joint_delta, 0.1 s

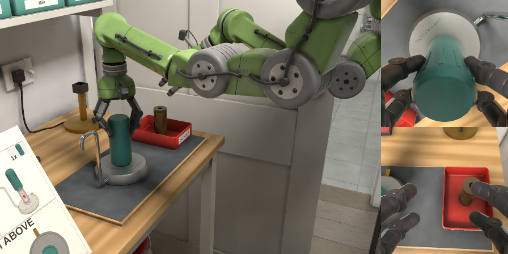R joints -18 -38 65 93 17 -90 129, 531 -99 225, 71 5 -71, 7 -100 0, 56, tips 18 -36 147, 18 36 147, -18 36 146, -18 -37 146. L joints -12 16 54 34 133 130 13, 592 87 147, 0 0 -100, 67 75 0, 38, tips 19 27 146, 18 -27 146, -18 -28 146, -18 28 146. Torso joints 842. Base. Camera 0 884 592, 39 -82 -41, -90 -44 1

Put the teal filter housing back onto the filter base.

R500501500499500500500501i500500500m500500500r500499500 L500496529460516475246485t499470488i505543478m505544478r505457478
